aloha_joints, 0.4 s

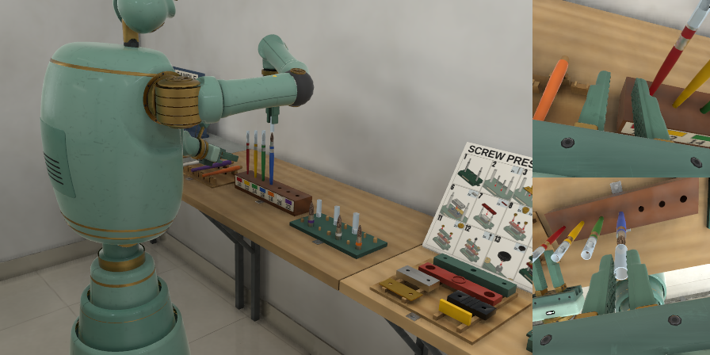R joints 98 11 -77 80 134 -128 -66, 509 -22 264, 0 0 -100, 1 -100 0, 12. L joints 73 39 -115 127 19 -113 -34, 472 148 106, 93 0 -37, 1 -100 0, 23. Torso joints 324. Base. Camera -523 -1304 647, 58 74 -33, 79 -62 1
[1.282, 0.676, -2.003, 2.221, 0.340, -1.967, -0.585, 0.21, 1.703, 0.195, -1.349, 1.400, 2.333, -2.241, -1.149, 0.11, 0.324, 0.000, 0.000, 0.000]

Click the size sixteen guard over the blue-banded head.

[1.283, 0.676, -2.003, 2.222, 0.340, -1.969, -0.585, 0.21, 1.610, 0.199, -1.326, 1.424, 2.236, -2.225, -1.158, 0.00, 0.324, 0.000, 0.000, 0.000]
